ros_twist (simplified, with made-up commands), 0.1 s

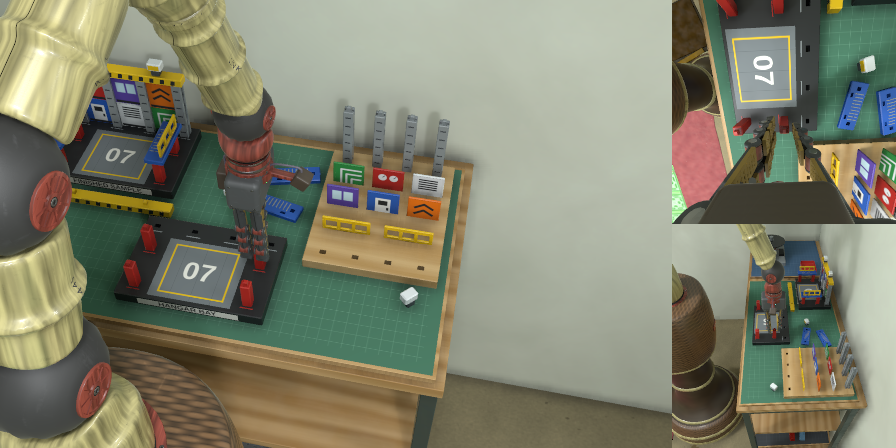R 490 -89 102, 0 0 -100, 100 -4 0, 27. Base. Camera -284 -338 1094, 64 10 -76, 16 -99 1

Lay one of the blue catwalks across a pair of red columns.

twist: {linear: {x: 0.091, y: -0.001, z: 0.132}, angular: {x: -0.02, y: -0.01, z: -0.09}}
gripper: {position: 0.027}
cmd_vel: {linear: {x: 0.000, y: 0.000}, angular: {z: 0.00}}
